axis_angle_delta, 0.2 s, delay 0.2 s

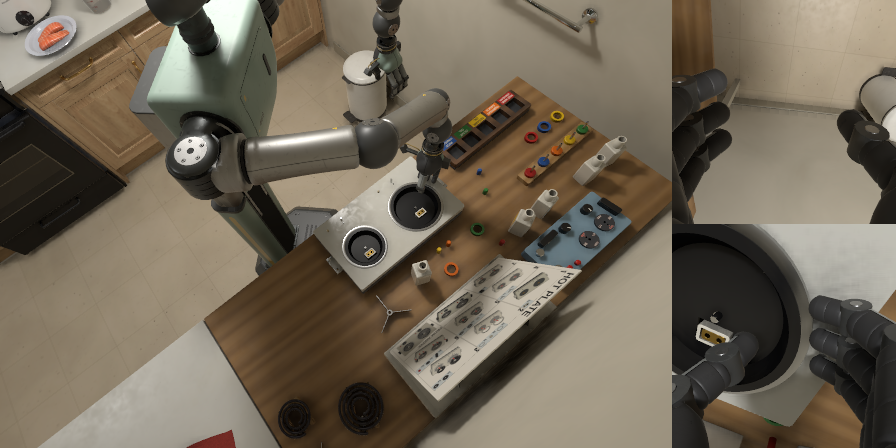R 535 18 102, -6 -16 -99, 31 94 -17, 34, tips 0 -27 145, 23 25 146, 0 25 147, -23 25 146. L 393 344 185, 0 0 -100, -75 66 0, 73, tips 0 46 145, 23 -45 147, 0 -45 147, -23 -45 147. Base. Camera 484 -598 1204, -17 38 -91, 98 13 -13

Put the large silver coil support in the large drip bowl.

right position: -0.3 -1.6 2.9; rotation: 0.24 -0.23 -0.94 1.9; gripper: 4.0; thumb: 0.0 -0.3 0.0; index: 0.0 0.4 0.0; middle: 0.0 0.3 0.0; ring: 0.0 0.4 0.0
left position: 0.0 0.0 0.0; gripper: 7.4; thumb: 0.0 0.0 -0.1; index: 0.0 0.0 0.0; middle: 0.0 0.0 0.0; ring: 0.0 0.0 0.0
base: 0.0 0.0 0.0
